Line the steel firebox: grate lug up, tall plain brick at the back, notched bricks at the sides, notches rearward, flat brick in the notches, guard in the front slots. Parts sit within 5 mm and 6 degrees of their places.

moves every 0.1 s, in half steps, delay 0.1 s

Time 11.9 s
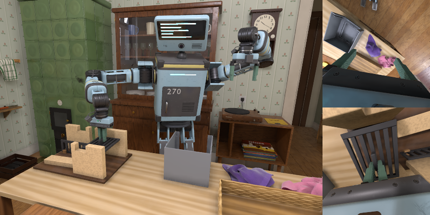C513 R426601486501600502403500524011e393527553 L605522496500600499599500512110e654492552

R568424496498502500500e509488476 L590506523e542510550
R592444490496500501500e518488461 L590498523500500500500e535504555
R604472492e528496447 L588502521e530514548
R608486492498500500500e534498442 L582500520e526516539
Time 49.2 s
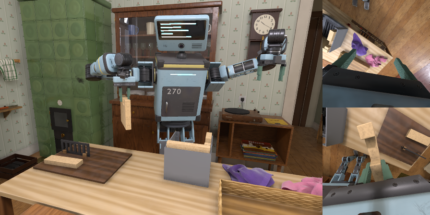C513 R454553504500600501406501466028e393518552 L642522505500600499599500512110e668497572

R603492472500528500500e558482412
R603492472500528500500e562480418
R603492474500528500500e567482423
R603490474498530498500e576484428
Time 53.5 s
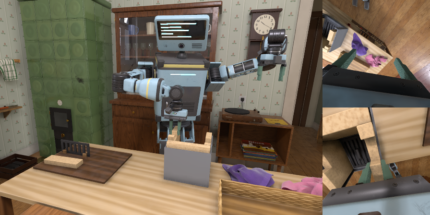C513 R520593487500600501404499527028e446529507 L642522505500600499599500512110e668497572

R498508500e498502500
R498502502e498502500
Re500498500
hold
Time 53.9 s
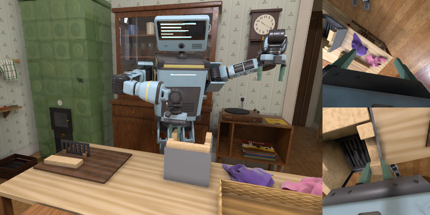C513 R520596486500600501404500527028e445531507 L642522505500600499599500512110e668497572

hold
R500504502500500500518
hold
hold
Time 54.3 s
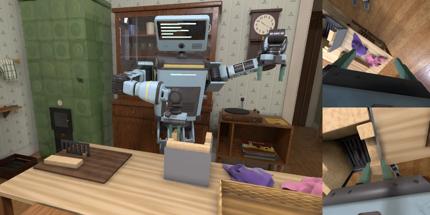C513 R520596487501600501404500527035e445531507 L642522505500600499599500512110e668497572

hold
R500490500
R500472500
R488454500500498500540
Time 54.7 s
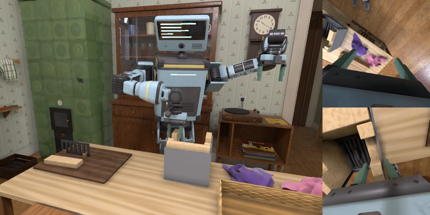C513 R520595487500600501404500527046e445531507 L642522505500600499599500512110e668497572

R465442499500496500500
R439450497500488500500
R412472495500476500500e426478531
R396490495500468500500e415486541
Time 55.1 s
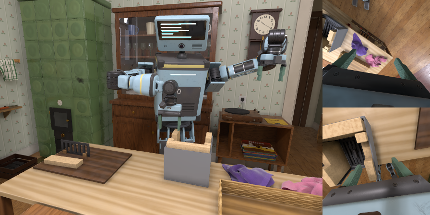C513 R510585486500600501402500520086e438525509 L642522505500600499599501512110e668497572

R394496496500468500500e416494547
R394502498500468500500e419500553
R394500496500466500500e425498556
R394500496500466502500
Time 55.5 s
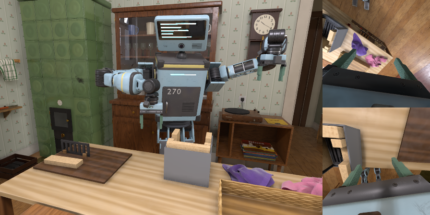C513 R486584485501600501400501495086e420524520 L642522505500600499599500512110e668497572

R394500496500466502500
R394500496500468500500
R392500496500468500500
R393500498500466500500
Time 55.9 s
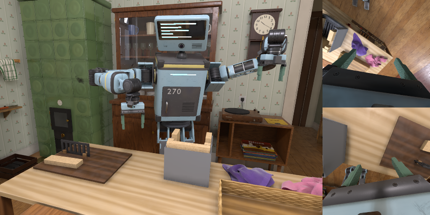C513 R463584484501600501405501470086e406524533 L642522505500600499599501512110e668497572

R394498498500466500500
R396498495498466502500
R396500495498466502500
R394504498500468500500
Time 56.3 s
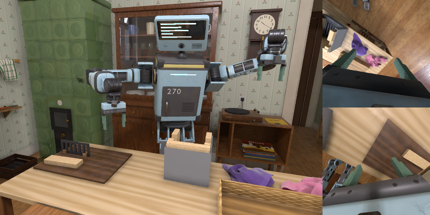C513 R440584483501600500416500446086e397524546 L642522505500600499599500512110e668497572

R393506498500468500500
R394508496500466500500
R396508495500466500500
R396514497500466502500
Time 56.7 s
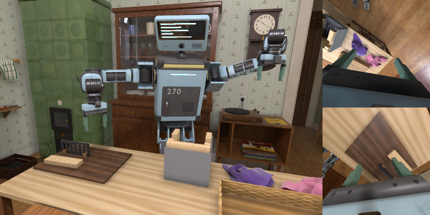C513 R416586482502600500431501427086e392525555 L642522505500600499599500512110e668497572

R396520497500466502500
R398524497500466500500e498496502
R400532497500466500500
R406542496498466500500
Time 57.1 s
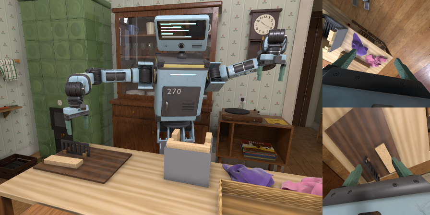C513 R394590481502600500452501412086e391525558 L642522505500600499599500512110e668497572

R413558497500466500500
R429564497498470502500
R451568497498476502500
R473560498500482500500
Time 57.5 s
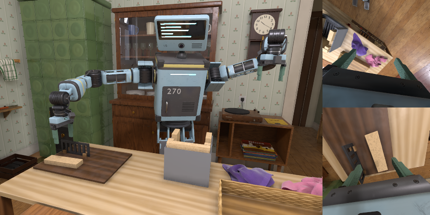C513 R376603480501600500473500404086e393528554 L642522505500600499599500512110e668497572

R490546500
R496526499
R500510500
hold
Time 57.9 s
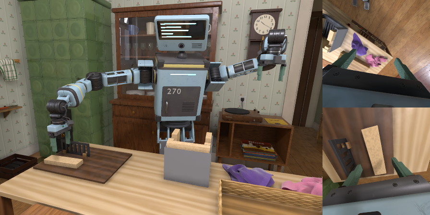C513 R374612480502600500479500402086e395531550 L642522505500600499599500512110e668497572

R500500500
hold
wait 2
R500524500
R500550500
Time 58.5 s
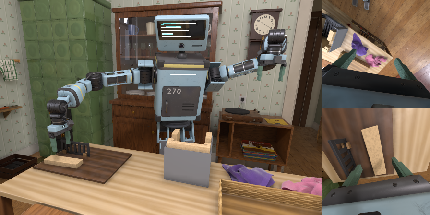C513 R374612480501600500479500402086e395531550 L642522505500600499599500512110e668497572

R500570500
R500578500
R500570500
R498552500500500502460
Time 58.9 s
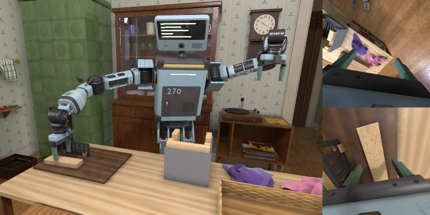C513 R374626480502600500479500402086e399538545 L642522505500600499599500512110e668497572

R498532500500500502460
R500516500498500500460
R500506500498500500460
R500502498500500500460
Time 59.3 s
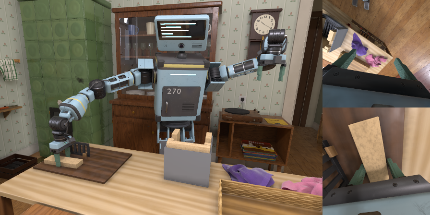C513 R374634480501600500479500402056e402543542 L642522505500600499599500512110e668497572

R500502498500500500490
R500502498500500500490
R500502500500500500490
hold
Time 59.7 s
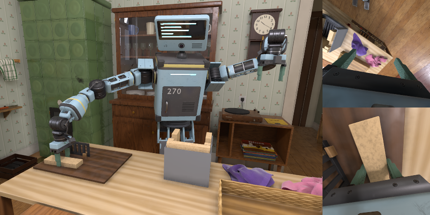C513 R374634480501600500479500402056e402543542 L642522505500600499599500512110e668497572

hold
hold
R502484498
R502462498
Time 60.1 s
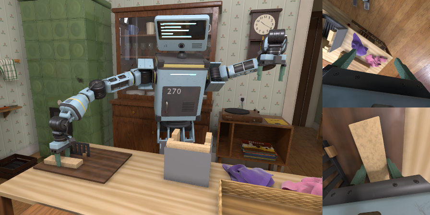C513 R374634480501600500479500402056e402543542 L642522505500600499599500512110e668497572

R504428499
R512404500
R526396500e469446537
R542402498500502498500e477452534
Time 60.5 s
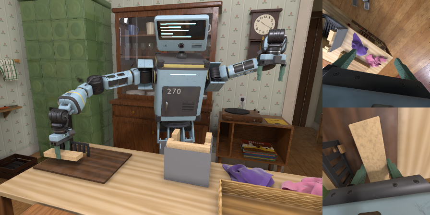C513 R375621480501600500479500402056e397535548 L642521505500600499599500512110e668497572

R558410497
R570416494
R580430494500500498500
R588438493
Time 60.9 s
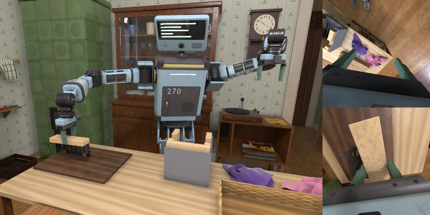C513 R387601479501600500478500402056e393527554 L642522505500600499599500512110e668497572

R596448494
R600456493500502498500
R602464491
R606470490
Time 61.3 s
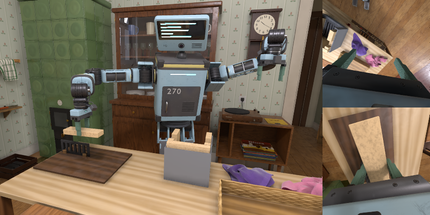C513 R407590478502600499477500403056e392525555 L642522505500600499599500512110e668497572

R606478492500500498500e517492463
R608482492e519490463
R606484494500500498500e522494458
R606486494e527496453
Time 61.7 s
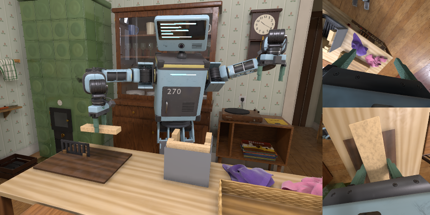C513 R430585477502600499477500403056e396524547 L642522505500600499599500512110e668497572

R606492494500500498500e533498449
R608494492e537498448
R608496494500500498500e542500445
R608496494500502498500e548498444
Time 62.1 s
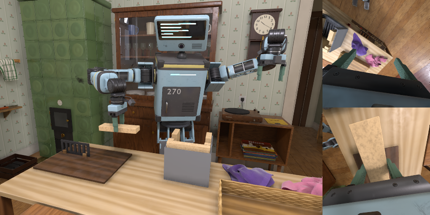C513 R453584476503600499477500403056e403523536 L642522505500600499599500512110e668497572

R606496494e552498444
R606496492500500498500e558498445
R606498492e563500446
R608494492500500498500e567498449
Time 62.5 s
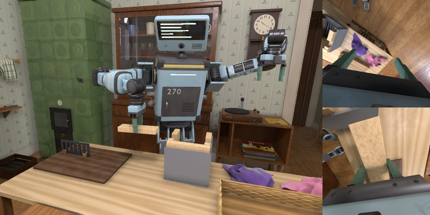C513 R477584475504600500476501403056e415523524 L642522505500600499599500512110e668497572

R607498496500500498500e571502451
R608494494e574500456
R606496494500502498500e581500459
R606496494e585500463
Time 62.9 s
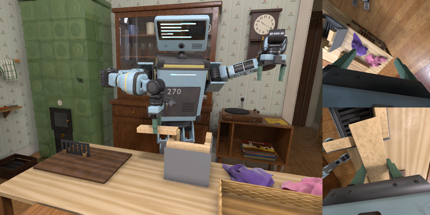C513 R500584473505600499476501403056e431523513 L642522505500600499599500512110e668497572

R604498494e588502468
R604498494e589502474
R594494494e584498481
R580498496500500498500e573500487
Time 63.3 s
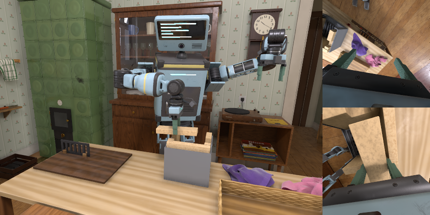C513 R524583472505600500475501403056e451524505 L642522505500600499599500512110e668497572

R558496497
R536496499
R516496500
hold
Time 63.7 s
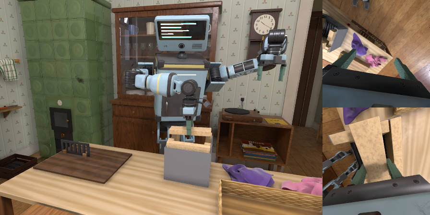C513 R538583471506600499475501403056e464524503 L642522505500600499599500512110e668497572

hold
hold
hold
R500508500
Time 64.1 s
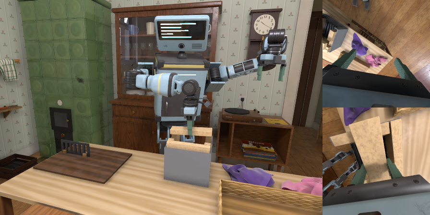C513 R538583471506600499475501403056e464524503 L642522505500600499599500512110e668497572

R500518500500502500500
R500524500
R500524498
R500524500
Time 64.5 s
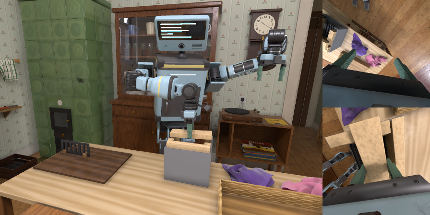C513 R538588471506600499474501403056e464526503 L642522505500600499599500512110e668497572

R498524500
R498522500
R498518500
R498514502
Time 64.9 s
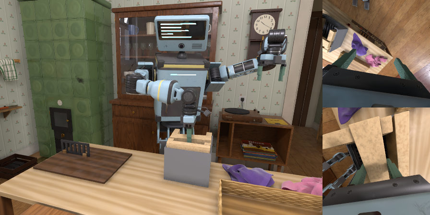C513 R538594471506600499474501404056e465529504 L642522505500600499599500512110e668497572

R494512503
R496510501501500506500
R500510500502500512500
R504506499501500508500
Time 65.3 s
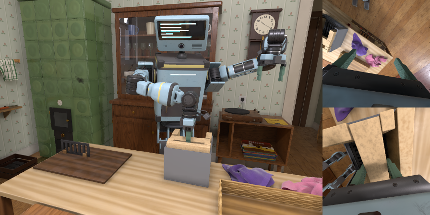C513 R537597471502600500474501404056e465531504 L642522505500600499599500512110e668497572

R504500499500500502500
hold
hold
R500502500500500500511
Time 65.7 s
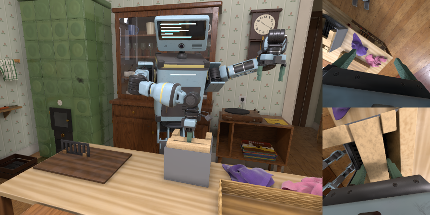C513 R538598471500600501474501404056e468531504 L642522505500600499599500512110e668497572

hold
hold
hold
R500490502
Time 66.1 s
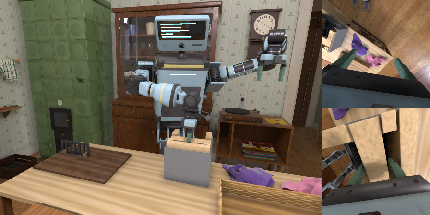C513 R538598471500600501474501404067e468531504 L642522505500600499599500512110e668497572

R500472502
R486454502500500500497
R465442507
R437450513
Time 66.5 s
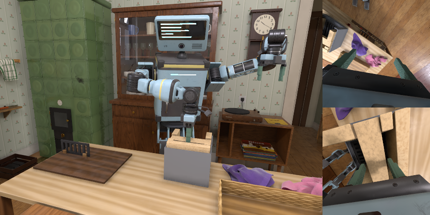C513 R536591472500600501474501403064e466528503 L642522505500600499599500512110e668497572

R414474519
R400492523
R396498524500500500500
R394500524e400490535
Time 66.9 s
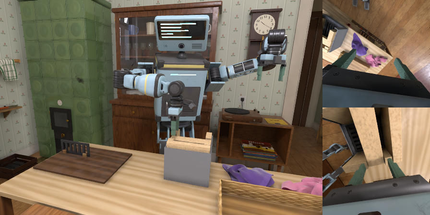C513 R516585476500600500474500404064e448524506 L642522505500600499599500512110e668497572

R395500526
R397500526
R396500524
R396500522
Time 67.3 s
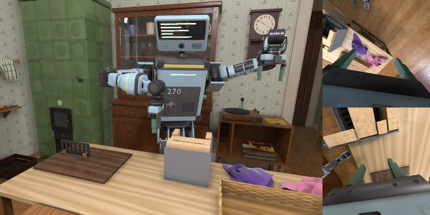C513 R493585481501600500474500403064e427523515 L642522505500600499599501512110e668497572

R394500524
R395500526
R395500526
R396500524e439494576
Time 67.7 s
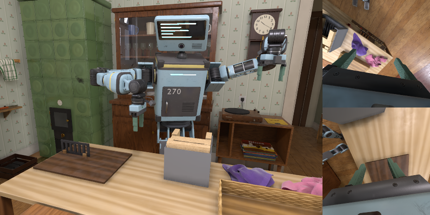C513 R470585487501600500474500403064e409523529 L642522505500600499599501512110e668497572

R396500524
R396500524
R395502526
R394498524
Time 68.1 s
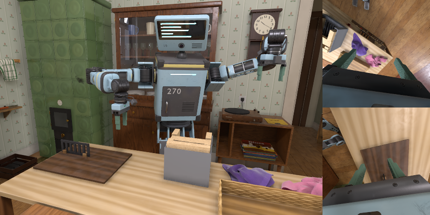C513 R447586492501600500474501403064e396523547 L642522505500600499599501512110e668497572

R394498524
R395500526
R397502526
R397502526500502500500
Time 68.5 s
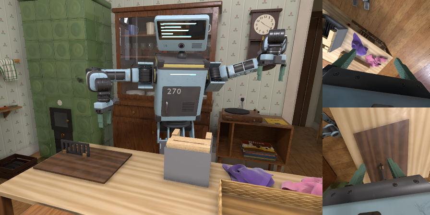C513 R424585497501600500474500403064e389524564 L642522505500600499599500512110e668497572

R396504524
R397510526
R397514526e492506542
R398522523e495508533
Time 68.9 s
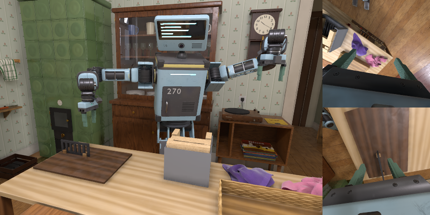C513 R401587502502600500473500404064e386523577 L642522505500600499599500512110e668497572

R402534523e498506525
R416542521500500502500e498502512
R436556518
R461554508
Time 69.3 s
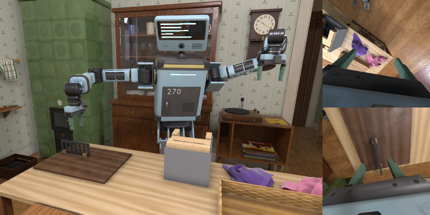C513 R381595507501600500473500404064e386525583 L642521505500600499599500512110e668497572

R482544503
R494526501
R498510500
hold
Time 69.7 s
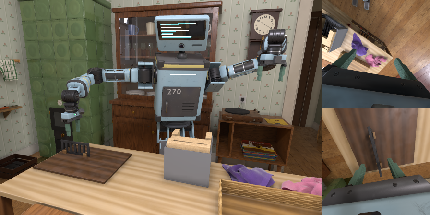C513 R377603507501600500473500404064e386525581 L642522505500600499599500512110e668497572

hold
hold
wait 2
R500518500500500500474
R500538500
